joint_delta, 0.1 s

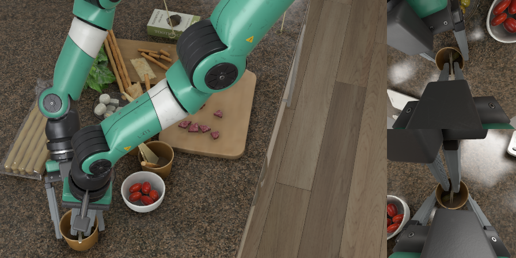R joints -4 9 37 70 -34 -105, 331 -50 939, 43 55 -71, 79 -62 0, 68. L joints -32 28 33 5 -49 -108, 339 -35 962, 14 -17 -98, -66 72 -22, 12. Torso joints 598. Base. Camera 668 497 1945, -50 -41 -76, -63 77 1

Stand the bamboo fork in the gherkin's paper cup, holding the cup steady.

R500500500500500500499 L500500499500500500500
